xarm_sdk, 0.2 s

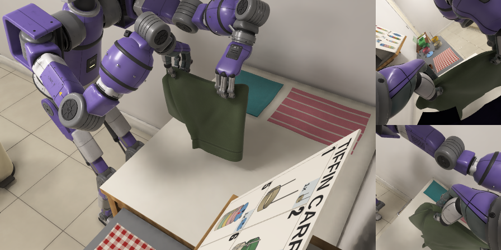R 450 -17 1133, 0 0 -100, -4 100 0, 4, tips 15 41 123, 22 60 125, 4 60 124, -13 57 122. L 622 -10 1133, 1 0 -100, -4 100 0, 3, tips 17 -43 121, 19 -62 125, 4 -60 124, -13 -57 122. Base. Camera 998 -720 1744, -43 59 -68, 83 56 -3
right.set_servo_cartesian([450.3, -17.2, 1132.8, -179.9, 0.0, -177.8])
right.set_gripper_position(37)
right.move_thumb(15.3, 40.9, 122.6)
right.move_index(22.0, 60.3, 124.9)
right.move_middle(4.2, 59.8, 124.1)
right.move_ring(-12.8, 57.3, 122.3)
left.set_servo_cartesian([622.1, -9.5, 1133.1, 180.0, 0.3, -177.7])
left.set_gripper_position(23)
left.move_thumb(16.6, -43.3, 121.3)
left.move_index(19.2, -61.7, 124.9)
left.move_middle(4.2, -60.2, 124.5)
left.move_ring(-12.9, -57.1, 122.1)
base.move(0.0, 0.0, 0.0)

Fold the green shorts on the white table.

right.set_servo_cartesian([450.0, -17.2, 1133.4, -179.9, 0.0, -177.8])
right.set_gripper_position(0)
right.move_thumb(18.2, 65.2, 110.9)
right.move_index(20.3, 43.7, 118.6)
right.move_middle(4.5, 53.6, 122.0)
right.move_ring(-12.6, 55.4, 121.6)
left.set_servo_cartesian([621.9, -9.6, 1134.0, 180.0, 0.3, -177.7])
left.set_gripper_position(0)
left.move_thumb(18.7, -63.5, 111.2)
left.move_index(19.6, -44.1, 118.1)
left.move_middle(4.0, -53.2, 121.4)
left.move_ring(-12.7, -56.5, 121.5)
